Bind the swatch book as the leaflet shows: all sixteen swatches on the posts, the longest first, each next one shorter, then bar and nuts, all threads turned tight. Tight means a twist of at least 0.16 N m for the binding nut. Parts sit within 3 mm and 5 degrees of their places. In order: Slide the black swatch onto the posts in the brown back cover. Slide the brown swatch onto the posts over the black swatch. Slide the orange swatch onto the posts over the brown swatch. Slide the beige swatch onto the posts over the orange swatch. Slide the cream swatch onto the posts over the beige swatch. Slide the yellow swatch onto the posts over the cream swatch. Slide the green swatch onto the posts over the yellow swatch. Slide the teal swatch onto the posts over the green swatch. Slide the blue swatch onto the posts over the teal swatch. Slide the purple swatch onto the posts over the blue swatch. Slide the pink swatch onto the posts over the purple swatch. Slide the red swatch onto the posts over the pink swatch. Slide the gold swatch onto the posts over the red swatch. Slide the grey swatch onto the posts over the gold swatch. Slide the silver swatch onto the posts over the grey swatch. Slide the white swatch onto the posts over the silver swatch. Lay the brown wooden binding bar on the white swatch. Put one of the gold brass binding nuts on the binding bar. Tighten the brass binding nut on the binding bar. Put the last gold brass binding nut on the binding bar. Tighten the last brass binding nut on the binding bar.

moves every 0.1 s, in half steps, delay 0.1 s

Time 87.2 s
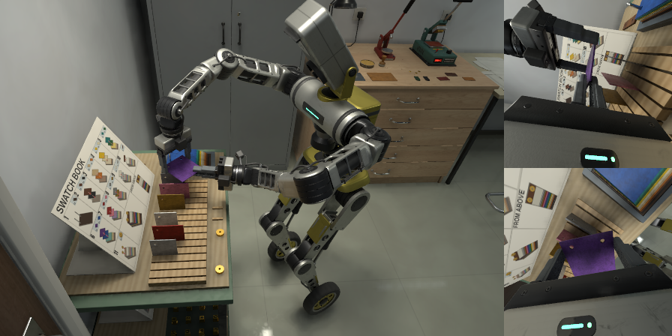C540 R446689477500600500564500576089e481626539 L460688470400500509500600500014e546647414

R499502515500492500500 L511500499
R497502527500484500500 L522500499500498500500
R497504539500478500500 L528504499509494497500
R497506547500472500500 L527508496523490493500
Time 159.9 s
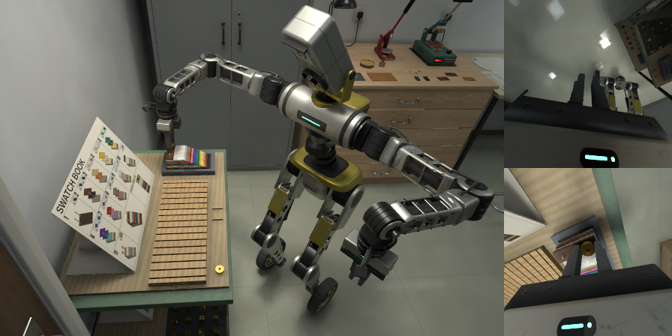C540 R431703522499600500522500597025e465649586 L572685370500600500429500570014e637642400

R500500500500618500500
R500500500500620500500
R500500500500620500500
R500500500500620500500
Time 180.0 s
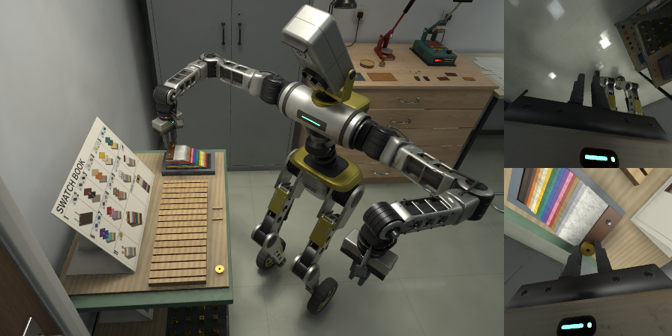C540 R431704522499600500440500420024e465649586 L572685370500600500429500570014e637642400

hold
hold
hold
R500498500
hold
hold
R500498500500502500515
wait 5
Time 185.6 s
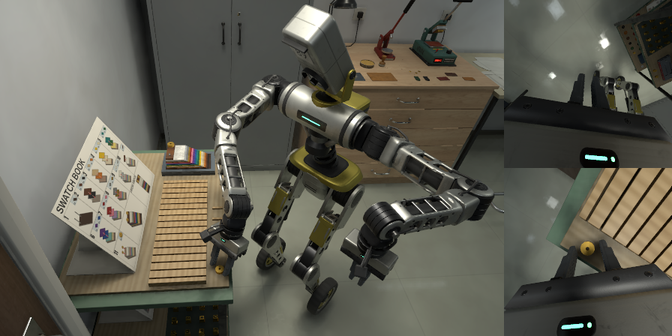C540 R486721398478594474424500565042e487655482 L572685370500600500429500570014e637642400

R500502500
hold
R499498502
R502486504500500500493
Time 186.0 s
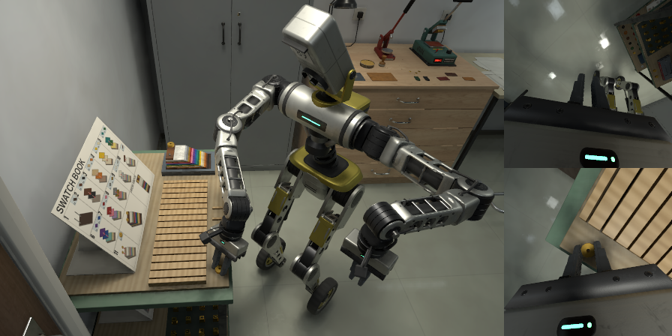C540 R486722398478594474424500565023e488656482 L572685370500600500429500570014e637642400

R506470509500500500504
R506454519
R503444530
R495438548
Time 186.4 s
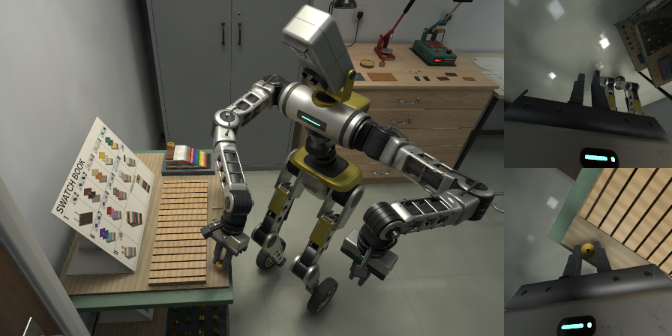C540 R487716400478594474424500565023e485651484 L572685370500600500429500570014e637642400

R488434565
R478436578
R473442586
R466454592
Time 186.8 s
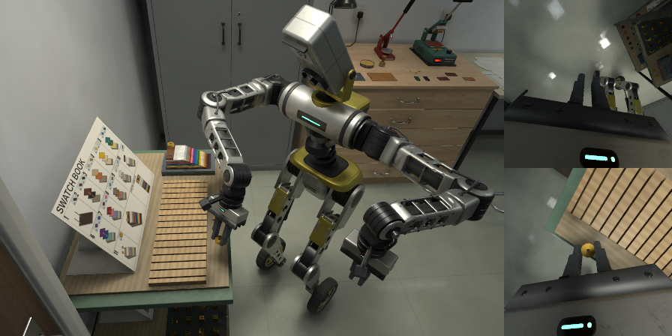C540 R484703413477594473424500565023e473641495 L572685370500600500429500570014e637642400

R460466597
R452484598
R445498601
R441504603e462498611
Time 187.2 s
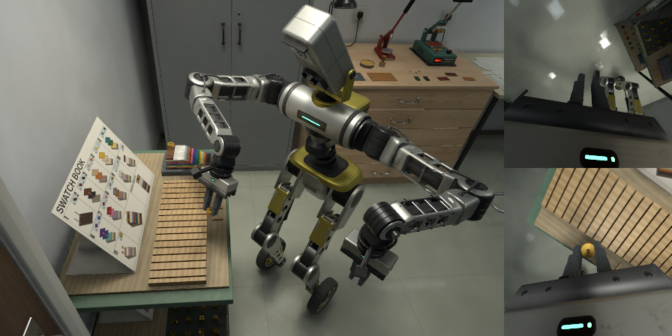C540 R476695433478594473424500565023e461636515 L572685370500600500429500570014e637642400

R440506604e471504612
R439506606e480508616
R439506606
R441504606
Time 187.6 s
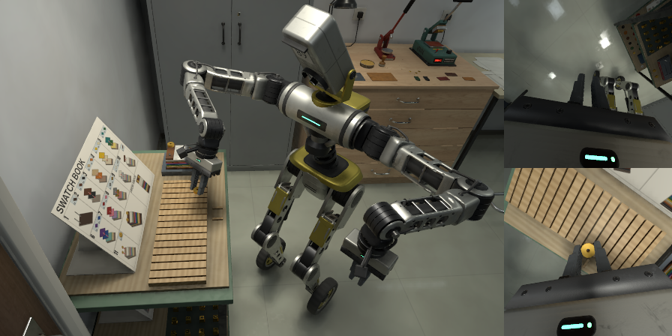C540 R463696456478594473424500565023e454636539 L572685370500600500429500570014e637642400

R443504604
R443504600
R446506596
R449504589
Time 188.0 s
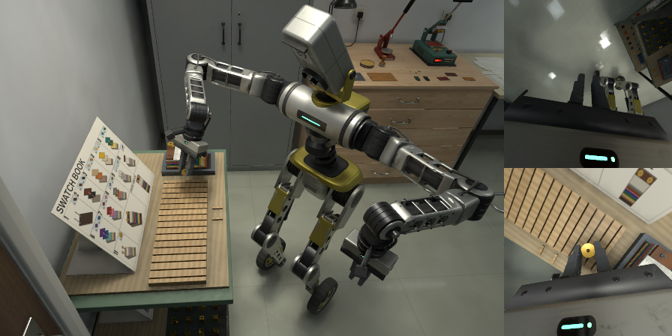C540 R450697478478594474424500565023e456641564 L572685370500600500429500570014e637642400

R453504582
R459502574
R463504565
R469502554
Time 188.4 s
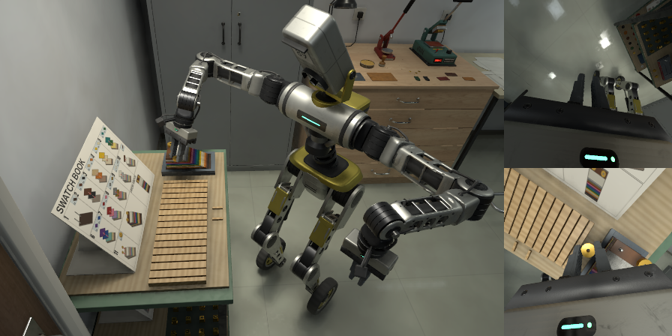C540 R440698496478594474424500565023e463647582 L572685370500600500429500570014e637642400

R475502541
R485500524
hold
R500500500
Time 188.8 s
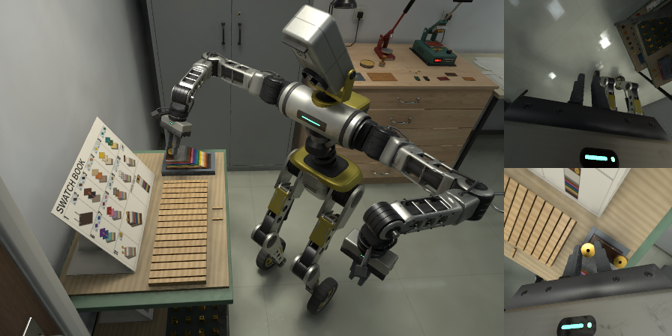C540 R435698505478594474424500565023e467649589 L572685370500600500429500570014e637642400

hold
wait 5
R498500503
R494502508
R491502513
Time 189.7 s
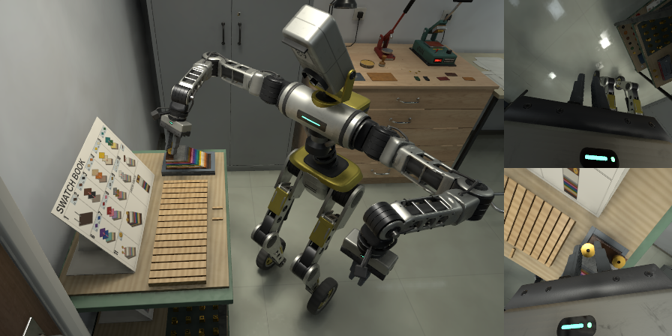C540 R434698506478594474424500565023e467649589 L572685370500600500429500570014e637642400

R489502512
R491504509
R495506506
R498508503
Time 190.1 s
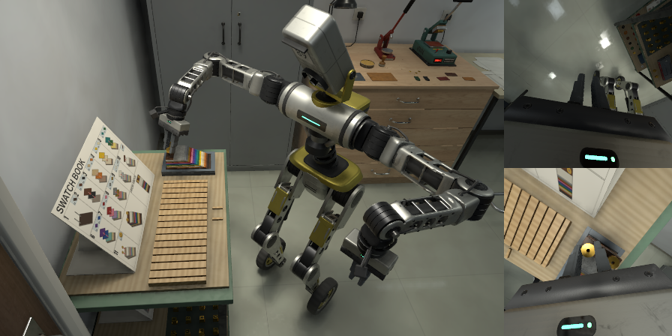C540 R432699508478594474424500565023e468650590 L572685370500600500429500570014e637642400

R499510502
R500510500
R500508500
R500506500
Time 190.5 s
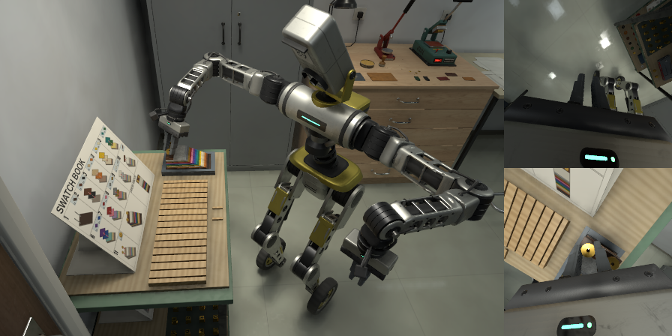C540 R432701508478594474424500565023e468650591 L572685370500600500429500570014e637642400

R500508500
hold
hold
R500500500500500500500
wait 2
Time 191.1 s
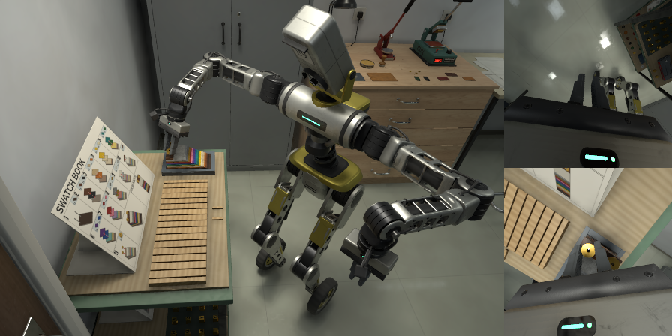C540 R432701508477594474424500565023e468650591 L572685370500600500429500570014e637642400

hold
R498502499500500500512
hold
R500500500
hold
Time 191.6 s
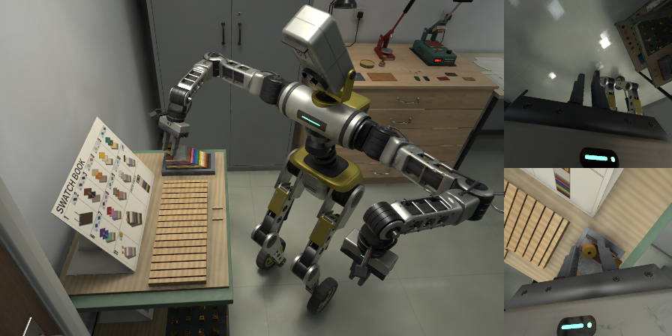C540 R432701508477594474424500565035e468650591 L572685370500600500429500570014e637642400

R500500500502500497500
R502506501507500493500
R502508501514500488500
R502506501519500484500
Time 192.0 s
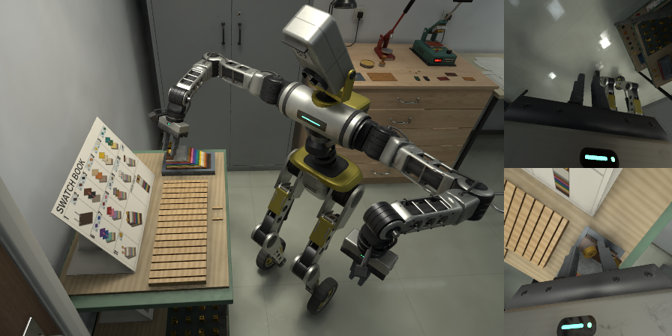C540 R432702508480595476424500565035e467650590 L572685370500600500429500570014e637642400

R502502501521500481500
R502500501521500481500
R502500501520500482500
R502502501518500486500
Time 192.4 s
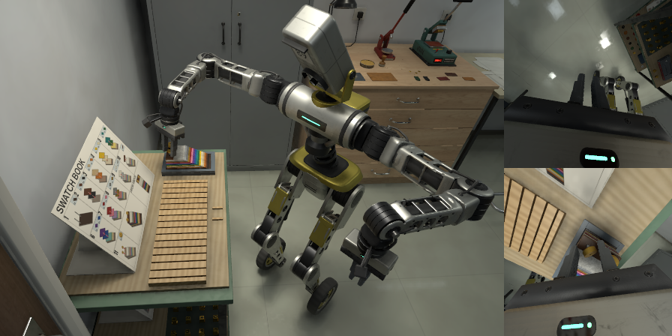C540 R432702509492599490424500565035e462648581 L572685370500600500429500570014e637642400

R502502501513500489500
R499500502506498495500
hold
hold
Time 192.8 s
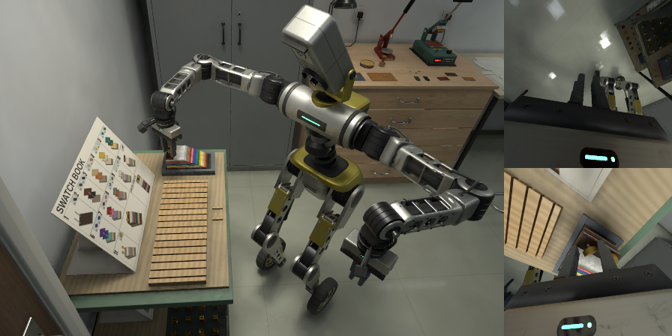C540 R433702509501600500424500564035e459646576 L572685370500600500429500570014e637642400

R500500500500530500482
R500500500500562500500
R501500498500588500500
R500500500502604501500e500494497
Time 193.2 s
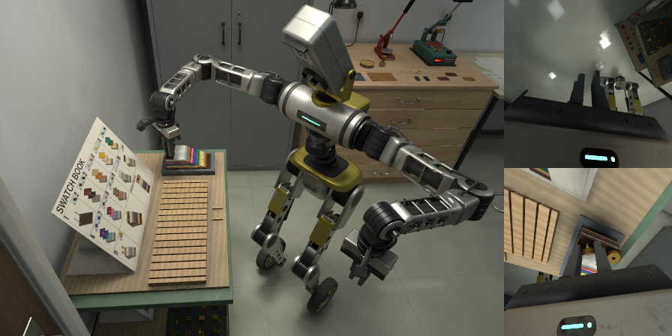C540 R432702509501600500439500580024e459646576 L572685370500600500429500570014e637642400

R500502500500610500493
R498500499499610502500
R500500500500610500500
R500500500500610500500
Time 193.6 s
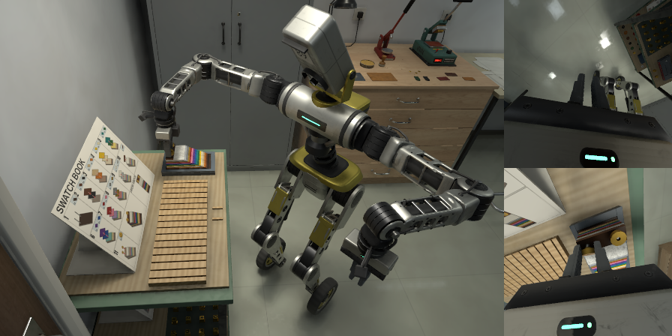C540 R433703509500600500514500599023e459646576 L572685370500600500429500570014e637642400

R497500500500612500500e500494497
R497500500500612500500
R499500502502610501500
R499500502502610501500
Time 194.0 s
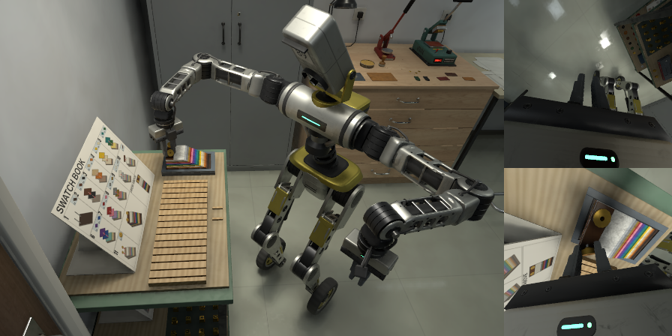C540 R432702508500600499583500556023e459646576 L572685370500600500429500570014e637642400

R499500502500610500500
R499500502500612500500
R500502503500612500500e500494497
R500502503502610501500
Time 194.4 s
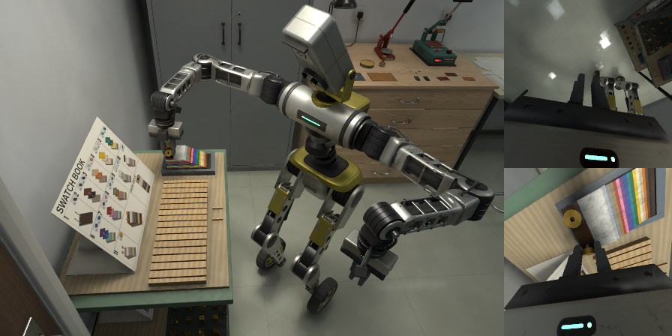C540 R432702508500600499597500477023e459646576 L572685370500600500429500570014e637642400

R502500501500610500500
R502500501501610498500
R502500501501610498500
R502500501500610500500
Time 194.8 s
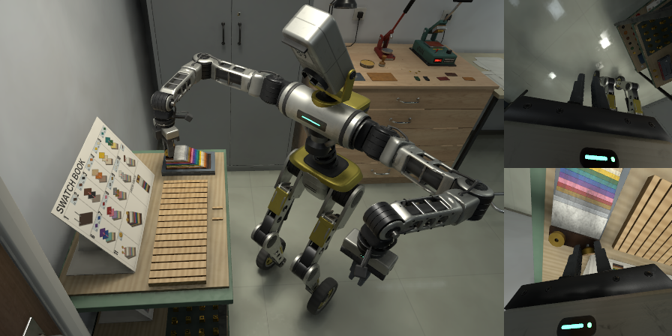C540 R432703509500600500550500413023e459646576 L572685370500600500429500570014e637642400

R502500501500612500500e502492501
R502500501500612500500
R500500500501610498500
R500500500500610500500
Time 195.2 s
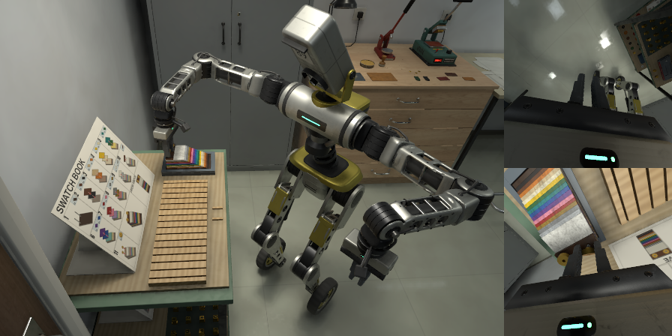C540 R432703509499600500469500405023e460645576 L572685370500600500429500570014e637642400

R500500500500610500500
R502500501500608500500
R500500500500596500500
R500500500500576500500
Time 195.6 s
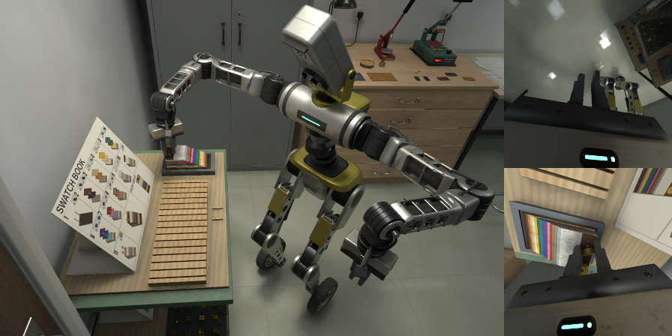C540 R432703509500600500410500457023e459645576 L572685370500600500429500570014e637642400

R500500500500544500500e500494497
R500500500500512500512
R500500500500470500500
R501500498500434500500
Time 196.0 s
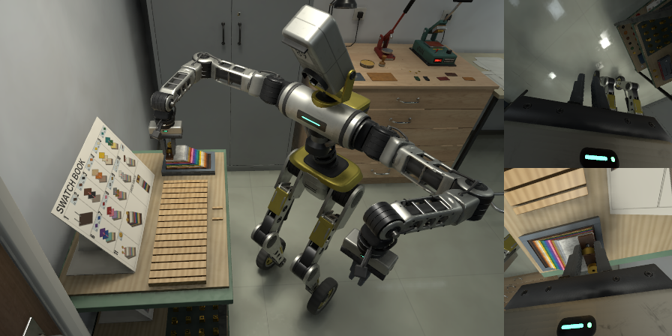C540 R432703509500600501400500491032e459645575 L572685370500600500429500570014e637642400

R500500500500406500500
R500500500500390500500
R500500500500382500500e500498500
R500500500500380500500
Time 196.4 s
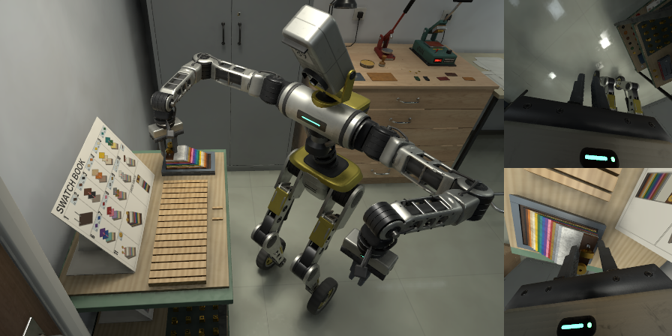C540 R432703509500600500425500434035e459646576 L572685370500600500429500570014e637642400

R500500500500380500500
R500502500500380500500
R500500500500380500500
R500500500500382500500e502494501
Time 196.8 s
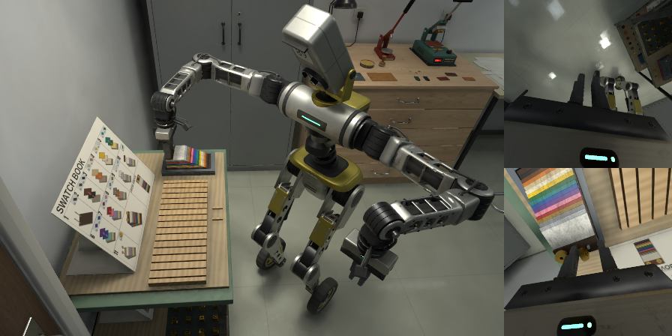C540 R432703509500600500505500400035e459646576 L572685370500600500429500570014e637642400

R500500500500382500500
R500498500500380500500
R500500500500380500500
R500500500500380500500
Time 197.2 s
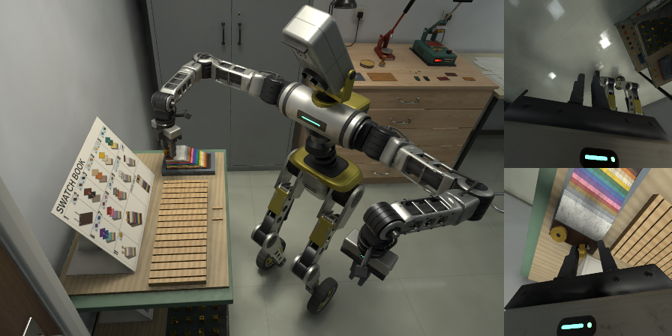C540 R432703509499600500581500441035e459645576 L572685370500600500429500570014e637642400

R500500500500380500500
R500500500500380500500e500496497
R500502500500382500500
R500500500500382500500
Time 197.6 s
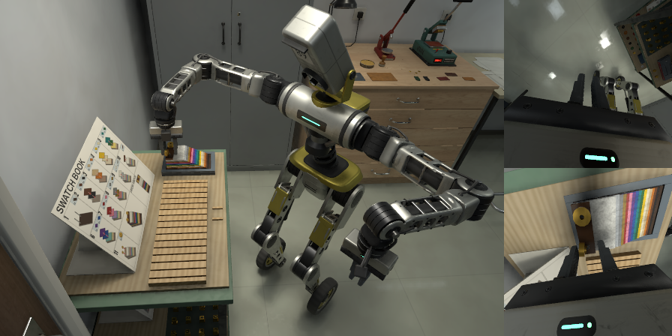C540 R432703509500600500597500526035e460646576 L572685370500600500429500570014e637642400

R500500500500380500500
R500500500500380500500
R500500500500380500500e500494497
R500500500500380500500
